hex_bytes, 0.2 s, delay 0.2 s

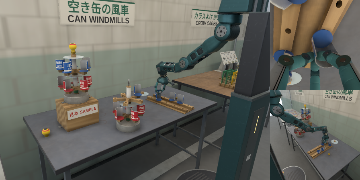R 217 565 1612, -26 97 -2, -81 -22 -55, 1, tips 0 -9 151, 9 5 152, -7 4 152. Base. Camera 643, 1 32 95, 100 -2 0

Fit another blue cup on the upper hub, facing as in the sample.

7F980E7C3800800800FFF800800800800800800800800800800800800
